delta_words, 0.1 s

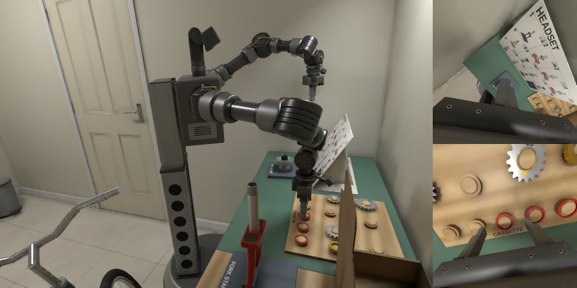R 284 574 819, 0 100 0, -38 0 -93, 82. L 488 266 1347, 0 100 0, 35 0 -94, 0. Base. Camera 1390, -3 33 94, 100 8 0

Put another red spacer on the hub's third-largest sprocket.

R right 1 down 12 away 1 tipaway 0 close 24 L right 0 B500500500
